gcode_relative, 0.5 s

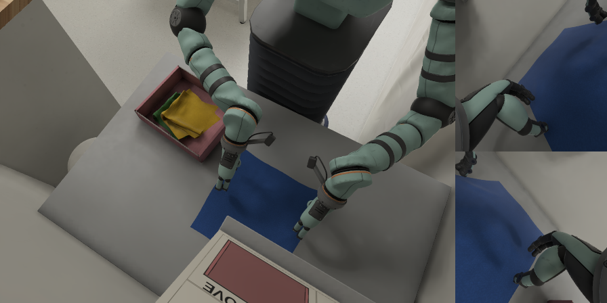R 502 41 834, 0 0 -100, 99 13 0, 47, tips 13 9 105, 18 69 105, 3 69 106. L 488 264 833, 0 0 -100, -100 0 0, 47, tips 13 -9 104, 18 -69 106, 3 -69 105. Base. Camera 674 181 1598, -28 -23 -93, -57 82 -3

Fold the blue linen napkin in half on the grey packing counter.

T1 G91 G1 X25.3 Y-2.0 Z-10.5 A0.3 B0.1 C-1.9 S47.8
T2 G91 G1 X25.7 Y1.6 Z-10.3 A-0.2 B-0.1 C2.6 S47.7
